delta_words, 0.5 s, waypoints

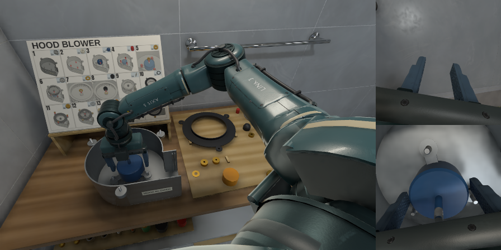R -192 463 347, 0 100 1, 98 0 18, 96. L -179 918 -458, 34 90 -27, 2 -29 -96, 41. Base. Head -40 40. Camera 1314, 0 64 77, 100 0 0

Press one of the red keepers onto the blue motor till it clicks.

R right 11 up 50 near 1 cw 1 L right 0 B500500500
